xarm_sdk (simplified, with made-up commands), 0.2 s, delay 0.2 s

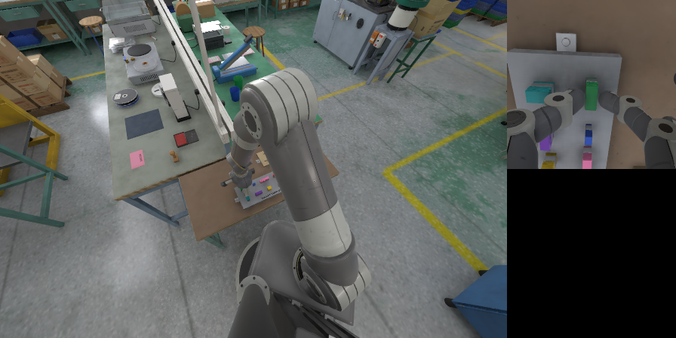R 326 356 55, 1 1 -100, 70 71 1, 14, tips 0 -19 175, 30 95 176, 0 18 178, -30 95 176. Base. Head 20 60. Camera 3 180 883, 47 17 -87, 34 -94 0
arm.set_servo_cartesian([325.8, 356.2, 54.8, 179.3, 0.1, 135.6])
arm.set_gripper_position(77)
arm.move_thumb(0.0, -19.2, 175.3)
arm.move_index(30.3, 94.9, 176.3)
arm.move_middle(0.0, 17.9, 177.6)
arm.move_ring(-30.3, 95.0, 176.0)
base.move(0.0, 0.0, 0.0)
head.move(20.1, 60.0)

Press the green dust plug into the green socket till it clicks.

arm.set_servo_cartesian([325.9, 356.4, 59.6, 179.3, 0.1, 135.6])
arm.set_gripper_position(116)
arm.move_thumb(0.0, -22.2, 175.3)
arm.move_index(30.3, 119.2, 161.2)
arm.move_middle(0.0, 21.1, 177.7)
arm.move_ring(-30.3, 114.2, 164.8)
